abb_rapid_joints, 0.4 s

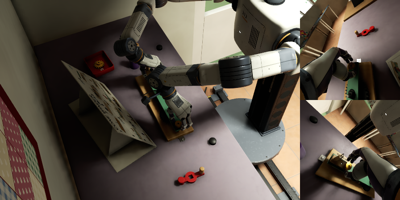R joints 91 25 -97 72 124 -101 -132, 524 -117 81, 5 13 -99, -100 5 -4, 35, tips 15 22 124, 24 72 125, 6 72 125, -10 41 66, -21 40 59. L joints 112 10 -133 84 116 -94 173, 525 157 70, 0 0 -100, 44 -90 0, 35, tips 15 -22 125, 23 -72 126, 6 -72 125, -10 -40 66, -21 -39 60. Torso joints 614. Base. Camera 866 853 1252, -19 -57 -80, -92 39 -6
T_ROB_R: MoveAbsJ [90.7,25.1,-97.3,71.8,123.6,-101.2,-131.7], vmax, fine, tool0;
T_ROB_R: g_MoveTo 35.4;
T_ROB_R: Set_thumb [14.6,21.7,124.4];
T_ROB_R: Set_index [24.1,72.0,125.2];
T_ROB_R: Set_middle [5.8,72.3,125.1];
T_ROB_R: Set_ring [-9.7,40.6,66.5];
T_ROB_R: Set_little [-21.1,39.5,59.5];
T_ROB_L: MoveAbsJ [112.4,10.3,-133.5,83.8,116.0,-94.0,172.6], vmax, fine, tool0;
T_ROB_L: g_MoveTo 35.0;
T_ROB_L: Set_thumb [15.2,-21.8,124.6];
T_ROB_L: Set_index [23.4,-71.7,125.6];
T_ROB_L: Set_middle [5.9,-71.9,125.3];
T_ROB_L: Set_ring [-9.8,-40.3,66.0];
T_ROB_L: Set_little [-21.4,-39.0,59.6];
Set_torso [613.7];
Set_base [0.0,0.0,0.0];

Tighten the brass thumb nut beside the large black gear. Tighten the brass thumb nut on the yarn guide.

T_ROB_R: MoveAbsJ [90.8,24.1,-97.5,71.4,122.2,-103.3,-136.5], vmax, fine, tool0;
T_ROB_R: g_MoveTo 35.5;
T_ROB_R: Set_thumb [14.7,21.8,124.4];
T_ROB_R: Set_index [24.0,72.3,125.2];
T_ROB_R: Set_middle [5.8,72.1,125.1];
T_ROB_R: Set_ring [-9.8,40.6,65.9];
T_ROB_R: Set_little [-21.3,39.6,59.3];
T_ROB_L: MoveAbsJ [115.6,6.3,-140.9,81.3,125.3,-90.1,172.6], vmax, fine, tool0;
T_ROB_L: g_MoveTo 35.3;
T_ROB_L: Set_thumb [14.9,-21.4,124.6];
T_ROB_L: Set_index [23.4,-71.6,125.7];
T_ROB_L: Set_middle [5.8,-72.0,125.2];
T_ROB_L: Set_ring [-9.8,-40.4,66.1];
T_ROB_L: Set_little [-21.3,-39.1,59.4];
